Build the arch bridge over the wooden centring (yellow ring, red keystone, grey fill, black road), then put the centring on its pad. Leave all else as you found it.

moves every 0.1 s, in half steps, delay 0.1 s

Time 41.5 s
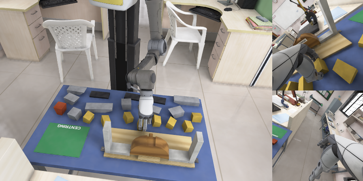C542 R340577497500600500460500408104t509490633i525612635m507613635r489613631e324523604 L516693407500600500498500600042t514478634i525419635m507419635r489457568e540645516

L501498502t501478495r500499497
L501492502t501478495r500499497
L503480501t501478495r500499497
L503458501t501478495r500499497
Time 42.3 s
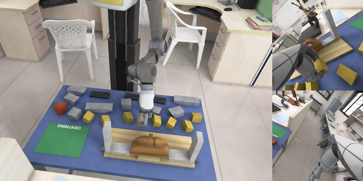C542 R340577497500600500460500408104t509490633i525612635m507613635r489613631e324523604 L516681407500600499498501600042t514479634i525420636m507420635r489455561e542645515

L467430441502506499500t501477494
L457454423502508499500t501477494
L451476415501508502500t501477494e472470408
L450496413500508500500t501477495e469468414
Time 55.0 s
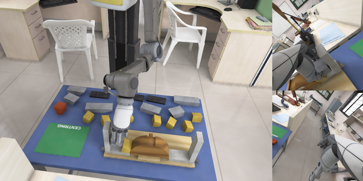C542 R340577497500600500460500408104t509490633i525612635m507613635r489613631e324522604 L490672372500600501512499599042t514479634i526421636m507420635r489453560e528632477

L501498502t501476494
Lt501476494
L500504500499500503500t501476494
L501514497498500505500t501476494
L500528500500498504500t501476494
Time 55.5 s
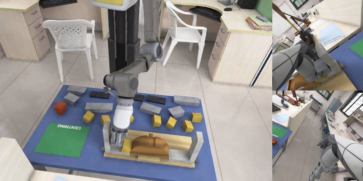C542 R340577497500600500460500408104t509490633i525612635m507613635r489613631e324522604 L490673372499600500512500599042t514479634i526421636m507420635r489453560e528632477

L498538501500498504500t501476494
L499538503t501476494
L499528503t501476494
L501516502t501476494
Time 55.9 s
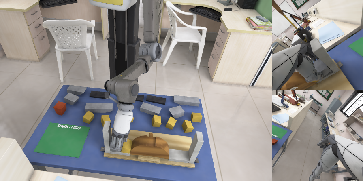C542 R340577497500600500460500408104t509490633i525612635m507613635r489613631e324522604 L489680372496600500511500599042t514479634i526421636m507420635r489453560e526633478

L501508502t501476494
Lt501476494
Lt501476494
Lt501476494
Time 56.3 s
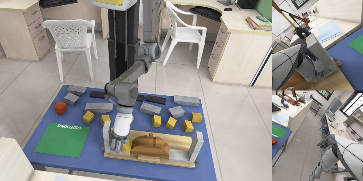C542 R340577497500600500460500408104t509490633i525612635m507613635r489613631e324522604 L489683372496600500511500599042t514479634i526421636m507420635r489453560e526633479

Lt501476494
L503498501t500482496i499509498m499508498
Lt500494499i500503499m500503499
Lt500501500i500499500m500499500
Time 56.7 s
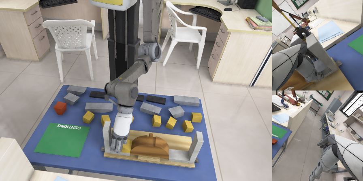C542 R340577497500600500460500408104t509490633i525612635m507613635r489613631e324522604 L489683372496600500511500599043t514479634i526420636m507420635r489453560e526633479

hold
Li500499500m500499500
Lt500501500i500499500
Lt500502500i500497500m500497500
Lt499506500i500494500m500494500r500501503
Lt499505500r500501505
Lt500503500m500498500r500501506
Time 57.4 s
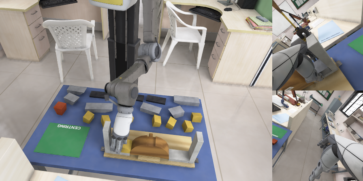C542 R340577497500600500460500408104t509490633i525612635m507613635r489613631e324522604 L489683372496600500511500599051t513483634i526416636m507415635r489454561e526633479

Lr500501506
L503490501t500499500i499500500m499500500r500501505
L504478503500502500500r500502504
L504462503500512500500
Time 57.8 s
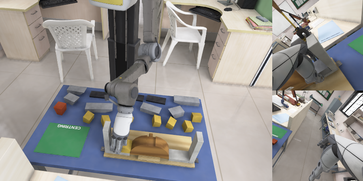C542 R340577497500600500460500408104t509490633i525612635m507613635r489613631e324522604 L489683372496600500511500599057t513486634i526413636m507413635r489455569e526633479

L505456504500524500500
L513466511500538500500r500500501
L522482520500550500500
L530494525500556500500
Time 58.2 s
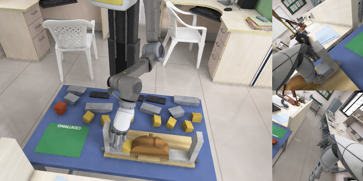C542 R339577497500600500460500408104t509490633i525612635m507613635r489613631e324522604 L490675373497600501527500596056t513485634i525413636m506413635r489457571e533631477

L533498527500556500500
L534500529501558502500
L534500529501558502500
L535500531501558502500
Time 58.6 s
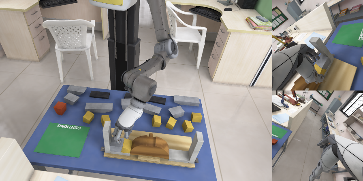C542 R340577497500600500460500408104t509490633i525612635m507613635r489613631e324522604 L495675377499600501560500580056t513485634i525413636m506413635r489457571e548627476

L536500532501558502500
L538500532501558502500
L538500532500558500500
L536502532500558500500
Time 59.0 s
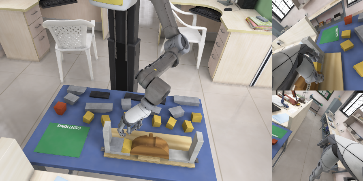C542 R340577497500600500460500408104t509490633i525612635m507613635r489613631e324522604 L503675385499600501590500543056t513485634i525413636m506413635r489457571e560619474

L536502532503558501500
L535502531503558501500
L535502531500558500500
L536502532500558500500
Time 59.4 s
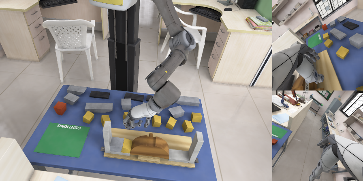C542 R340577497500600500460500408104t509490633i525612635m507613635r489613631e324522604 L511676391500600501600500502056t513485634i525413636m506413635r489457571e564613469

L536502532500558500500
L536502532502558499500
L536504532502558499500
L534504532502556499500
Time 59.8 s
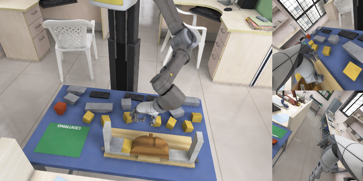C542 R340577497500600500460500408104t509490633i525612635m507613635r489613631e324522604 L518677398500600500592500460056t513485634i525413636m506413635r489457571e564609466

L534504532502558499500
L535504531500558500500
L535504531500558500500
L534506532502558499500
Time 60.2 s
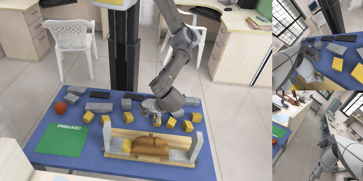C542 R340577497500600500460500408104t509490633i525612635m507613635r489613631e324522604 L525678404500600499567499426056t513485634i525413636m506413635r489457571e563606463

L530506529502558499500e498486488
L529508527500556500500e504480486
L527510524500554500500e506476485
L521512521500548500500e501478486
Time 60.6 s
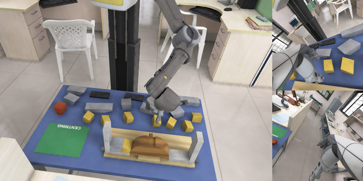C542 R340577497500600500460500408104t509490633i525612635m507613635r489613631e324522604 L532680410500600499530499405056t513485634i525413636m506413635r489457571e565603462

L516514516502540499500e494490490
L510514510500526500500
L505516504500514500500
L502510503
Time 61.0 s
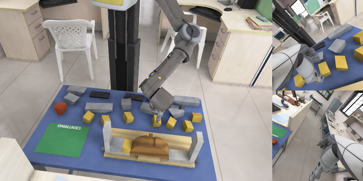C542 R340577497500600500460500408104t509490633i525612635m507613635r489613631e324522604 L536683413500600500501500400056t513485634i525413636m506413635r489457571e566600460

hold
hold
L501498502
hold
L501504502
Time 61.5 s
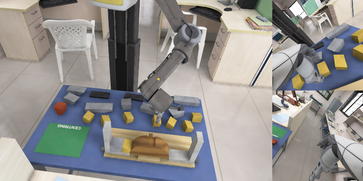C542 R340577497500600500460500408104t509490633i525612635m507613635r489613631e324522604 L536685414500600500499500400056t513485634i525413636m506413635r489457571e565601460

L501514502
L499524503
L499530503500502500500
L499528503
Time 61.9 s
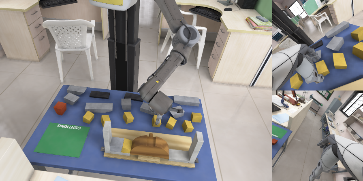C542 R340577497500600500460500408104t509490633i525612635m507613635r489613631e324522604 L536689414500600500499500400056t513485634i525413636m506413635r489457571e563602460

L501518502
L501506502
hold
hold
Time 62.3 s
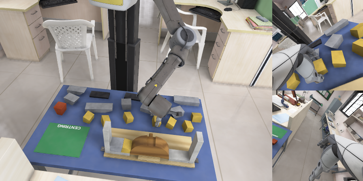C542 R340577497500600500460500408104t509490633i525612635m507613635r489613631e324522604 L536692414500600500498500400056t513485634i525413636m506413635r489457571e560604460

hold
L501500502
Lt500498500i500502500m500502500
Lt501495500i500505500m500505500
Lt501492500i500508500m500509500
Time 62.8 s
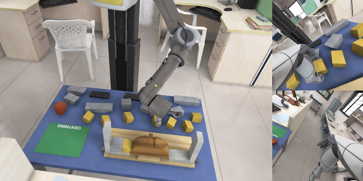C542 R340577497500600500460500408104t509490633i525612635m507613635r489613631e324522604 L536693414500600500498500400054t513484634i525414636m506414635r489457571e560605460

Lt501496500i500505500m500505500
Lt501496500i500506500m500505500
Lt500496499i500502499m500502499
Lt501486498i500506499m500506498r500500497
Lt502477495i499509498m500510497
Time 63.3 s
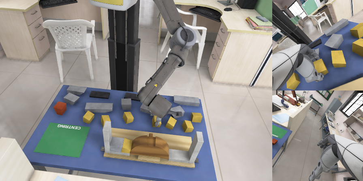C542 R340577497500600500460500408104t509490633i525612635m507613635r489613631e324522604 L536693414500600500498500400044t513481634i525420635m506420636r489457571e560604460

Lt502476495i499511498m500511497r500500497
Lt502476495i499513498m500512497r500500497
Lt502477495r500500497
Lt502477495r500500497
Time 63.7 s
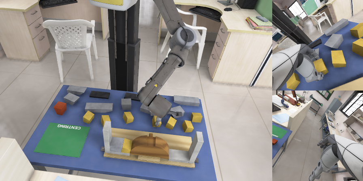C542 R340577497500600500460500408104t509490633i525612635m507613635r489613631e324522604 L536693414500600500498500400042t514479634i526420636m507420635r489457567e560605460

Lt502476494r500499497
L501496502t502476494r500499497
L501486502t502476494r500499497
L501474502500498500500t502476494r500499497
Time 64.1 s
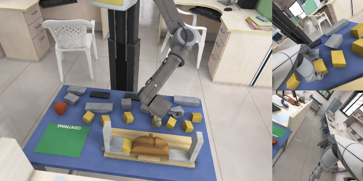C542 R340577497500600500460500408104t509490633i525612635m507613635r489613631e324522604 L536692414500600500498500400042t514479634i526420636m507420636r489456563e560604460

L501452502500494500500t502477494m499512496r500499498
L503430501500488500500t502477494r500499499e536460494
L504416495500472500500t502477494r500499499e543444490
L507416487500454500500t502476494e539448492
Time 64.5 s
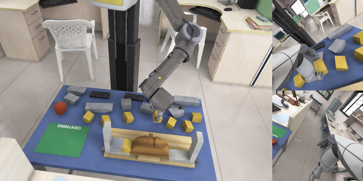C542 R340577497500600500460500408104t509490633i525612635m507613635r489613631e324522604 L536681413500600499505499400042t514479634i526421636m507420635r489454561e566600460

L511434478501444502500t502476495
L511456471501442502500t502476495
L512470468501440502500t502476495
L513478465500440500500t502476494
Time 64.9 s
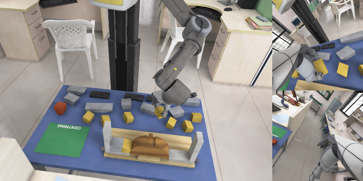C542 R340577497500600500460500408104t509490633i525612635m507613635r489613631e324522604 L538669408500600500544500410042t514479634i526421636m507420635r489454560e573591460

L514484467500442500500t502476494
L514486467498442501500t502476494
L514488467498442501500t502476494
L515490464498442501500t502476494
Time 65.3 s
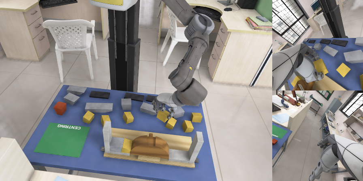C542 R340577497500600500460500408104t509490633i525612635m507613635r489613631e324522604 L540666400500600500578500438042t514479634i526421636m507420635r489454560e576590461

L513492465498442501500t502476494
L513492465498440501500t503476494
L513496465499442498500t503476494
L513496465499442498500t503476494
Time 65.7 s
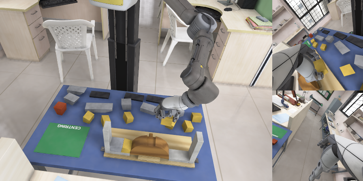C542 R340577497500600500460500408104t509490633i525612635m507613635r489613631e324522604 L543665392500600500597500477042t514479634i526421636m507420635r489454560e580590464

L514498467497442499500t503476494
L516498466497442499500t503476494
L513500465497442499500t503476494
L513502465497440499500t503476494
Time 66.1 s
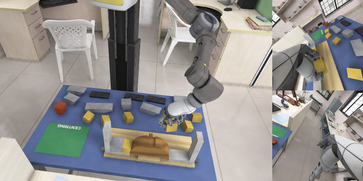C542 R340577497500600500460500408104t509490633i525612635m507613635r489613631e324522604 L546665384501600501598499520042t514479634i526421636m507420635r489454560e583590468

L511504466498440501500t503476494i498512497
L511504466497442499500t503476494
L512508468497442499500t503476495
L512510468497442499500t503476495
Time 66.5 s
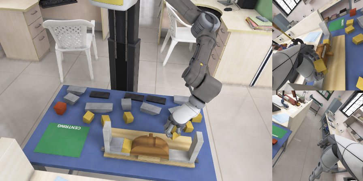C542 R340577497500600500460500408104t509490633i525612635m507613635r489613631e324522604 L549667376500600501580499560042t514479634i525421635m507420635r489454560e586591471

L510512469497442499500t503476495
L509518470497442499500t503476494m500511497
L508526473499442498500t503476494
L507534476499444498500t503476494
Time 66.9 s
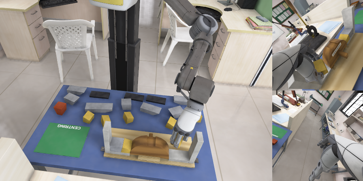C542 R340577497500600500460500408104t509490633i525612635m507613635r489613631e324522604 L551670369499600501546499589042t514479634i525421635m507420635r489454560e585595472

L501540481496450497500t503476494
L496546489496460497500t503476495
L491540496499476498500t503476495
L489526501499490498500t503476495
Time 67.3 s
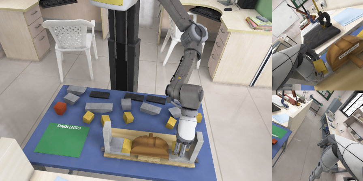C542 R340577497500600500460500408104t509490633i525612635m507613635r489613631e324522604 L552680365499600501514499599042t514479634i525421635m507420635r489454560e577605473

L493510504t503476494
Lt503476494
L501496502499500498500t503476494
Lt503476494
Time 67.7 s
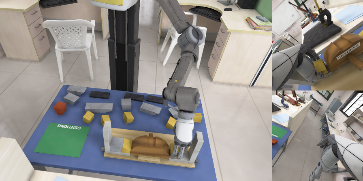C542 R340577497500600500460500408104t509490633i525612635m507613635r489613631e324522604 L551682365500600501512499599042t514479634i525421635m507420635r489454560e574609473

Lt502476495
L499498503t502476495
Lt502476494
Lt503476494
L499496503t502476494
Lt502476494
L499496503t502476494
Lt502476494
Lt502476494
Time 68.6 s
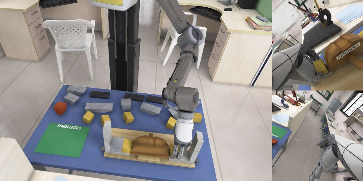C542 R340577497500600500460500408104t509490633i525612635m507613635r489613631e324522604 L551682365500600501512499599042t514479634i525421635m507420635r489454560e573609473

L499500503t502476494
L495506503t502476494
L492508502497498499500t502476494
L492508502t502476494
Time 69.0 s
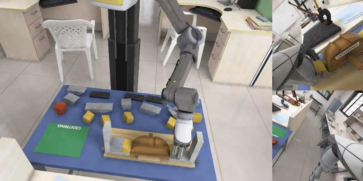C542 R340577497500600500460500408104t509490633i525612635m507613635r489613631e324522604 L550683365500600500512499599042t514479634i525421635m507420635r489454560e573609473

L495504503t502476494
Lt502476494
Lt502476494
Lt502476494
Lt502476494i499512498
L499498503t501488498i500506499m500506499
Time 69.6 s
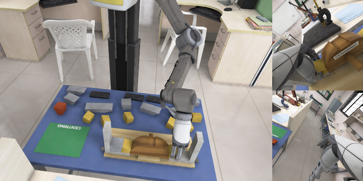C542 R340577497500600500460500408104t509490633i525612635m507613635r489613631e324522604 L549685365501600500511500599042t514479634i526420635m507420636r489454560e572611473

Lt500500501i499500500m500501500
Lt500501500i500499500m500499500
hold
Lt500500499i500499500m500499500
Li500499500m500499500
Lt499504500i500495500m500495500r500500501
Lt499508500i500492500m500492500r500502505
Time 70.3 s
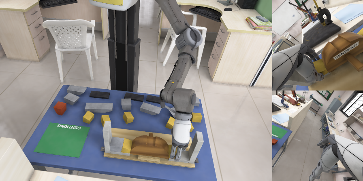C542 R340577497500600500460500408104t509490633i525612635m507613635r489613631e324522604 L549685365501600500511500599047t513482634i525418636m507418636r489454560e572611473

Lt499509500i500490500m500490500r500501506
Lt499507500i500492500m500493500r500501506
Lr500501506
hold
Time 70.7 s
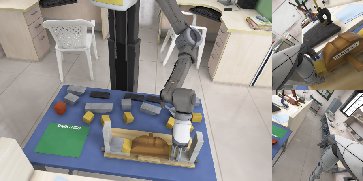C542 R340577497500600500460500408104t509490633i525612635m507613635r489613631e324522604 L549685365501600500511500599066t512490634i525408636m507408636r489455566e572611473

L501492502r500501503
L501482502
L499464503
L499442503
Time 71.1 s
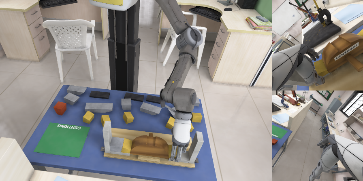C542 R340577497500600500460500408104t509490633i525612635m507613635r489613631e324522604 L549683365501600499511501599069t512492634i525406636m507407636r489457571e572610474

L489428517500498496500
L473424542501496493500
L454440566500496491500
L442460585499496489500
